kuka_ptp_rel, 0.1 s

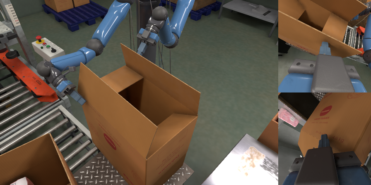R joints 53 53 53 58 -103 51, 597 -589 456, 61 56 -56, -76 19 -63, 0. L joints -47 44 104 8 -99 2, 500 -276 585, 41 -63 -66, -78 -61 10, 0. Torso joints 526. Camera 1306 -542 1155, -68 22 -70, 32 95 -1

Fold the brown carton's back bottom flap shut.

R: PTP_REL {A1 0.03, A2 -0.22, A3 1.47, A4 0.34, A5 -0.34, A6 0.71}
L: PTP_REL {A1 -0.69, A2 1.15, A3 -4.49, A4 -0.53, A5 3.07, A6 2.74}
